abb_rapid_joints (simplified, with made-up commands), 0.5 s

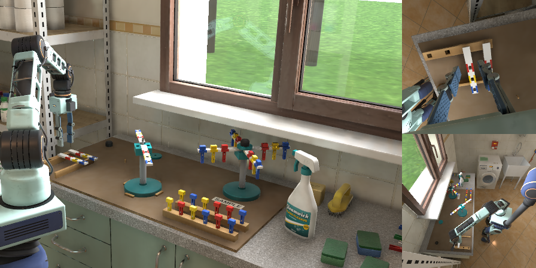R joints -65 47 -14 72 11 63 117, 356 509 1015, -1 -1 -100, 92 39 -1, 43. Torso joints 431. Base. Camera -347 -1251 1695, 59 74 -33, 79 -61 4
MoveAbsJ [-65.3,46.8,-13.7,72.1,11.5,63.0,117.3], v10, fine, tool0;
g_MoveTo 43.0;
Set_torso [430.6];
Set_base [0.0,0.0,0.0];

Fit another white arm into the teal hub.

MoveAbsJ [-65.9,48.7,-14.1,73.3,12.7,59.5,120.9], v60, fine, tool0;
